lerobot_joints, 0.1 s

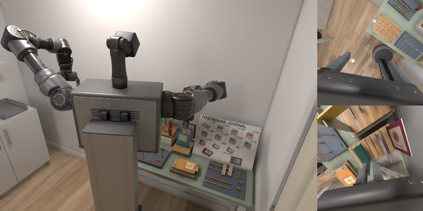R joints 85 40 -108 85 -69 -2 -99, 545 -342 994, -1 0 -100, 81 -58 -1, 15. L joints -24 133 24 117 -65 31 142, 425 436 1292, 0 0 -100, 0 -100 0, 110. Torso joints 918. Base. Camera -719 -216 1797, 89 6 -45, 8 -100 3
{"right_j1.pos": 84.8, "right_j2.pos": 39.8, "right_j3.pos": -107.8, "right_j4.pos": 85.0, "right_j5.pos": -68.7, "right_j6.pos": -1.8, "right_j7.pos": -98.8, "right_grip.pos": 14, "left_j1.pos": -23.8, "left_j2.pos": 132.7, "left_j3.pos": 24.0, "left_j4.pos": 116.9, "left_j5.pos": -64.8, "left_j6.pos": 30.7, "left_j7.pos": 142.0, "left_grip.pos": 100, "t1.pos": 918.3, "forward.pos": 0.0, "left.pos": 0.0, "turn_left.pos": 0.0}

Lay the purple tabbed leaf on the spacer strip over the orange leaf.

{"right_j1.pos": 85.7, "right_j2.pos": 35.1, "right_j3.pos": -111.0, "right_j4.pos": 72.0, "right_j5.pos": -66.6, "right_j6.pos": 3.4, "right_j7.pos": -117.9, "right_grip.pos": 14, "left_j1.pos": -23.7, "left_j2.pos": 132.7, "left_j3.pos": 24.0, "left_j4.pos": 116.9, "left_j5.pos": -64.9, "left_j6.pos": 30.7, "left_j7.pos": 141.9, "left_grip.pos": 100, "t1.pos": 918.3, "forward.pos": -0.1, "left.pos": 0.0, "turn_left.pos": 0.0}
